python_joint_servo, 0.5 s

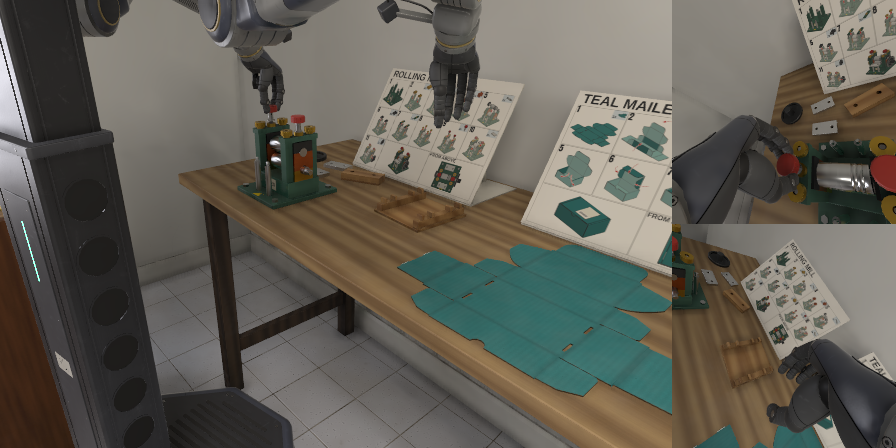R joints 106 100 -89 115 109 -51 -16, 374 -374 247, 0 0 -100, 94 35 0, 44, tips 15 17 124, 22 76 126, 4 76 126, -13 76 121, -27 78 109. L joints 28 107 -104 117 63 -81 110, 440 96 204, 0 1 -100, -96 -27 0, 24, tips 15 -26 124, 23 -64 126, 7 -66 125, -10 -43 56, -22 -42 51. Torso joints 581. Base. Camera -405 -717 411, 74 54 -41, 59 -81 0
right.servo_j([1.855, 1.753, -1.552, 1.999, 1.911, -0.882, -0.281])
right.gripper.move(0.044)
right.move_thumb(0.015, 0.017, 0.124)
right.move_index(0.022, 0.076, 0.126)
right.move_middle(0.004, 0.076, 0.126)
right.move_ring(-0.013, 0.076, 0.121)
right.move_little(-0.027, 0.078, 0.109)
left.servo_j([0.495, 1.871, -1.808, 2.048, 1.099, -1.417, 1.928])
left.gripper.move(0.024)
left.move_thumb(0.015, -0.026, 0.124)
left.move_index(0.023, -0.064, 0.126)
left.move_middle(0.007, -0.066, 0.125)
left.move_ring(-0.010, -0.043, 0.056)
left.move_little(-0.022, -0.042, 0.051)
torso.move(0.581)
base.move(0.000, 0.000, 0.000)

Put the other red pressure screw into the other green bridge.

right.servo_j([1.852, 1.756, -1.550, 1.996, 1.913, -0.884, -0.280])
right.move_index(0.021, 0.077, 0.126)
left.servo_j([0.884, 1.720, -1.712, 2.044, 1.235, -0.845, 0.704])
left.gripper.move(0.008)
left.move_thumb(0.017, -0.042, 0.120)
left.move_index(0.022, -0.056, 0.123)
left.move_middle(0.006, -0.061, 0.123)
left.move_ring(-0.011, -0.042, 0.056)
left.move_little(-0.021, -0.041, 0.051)
torso.move(0.580)
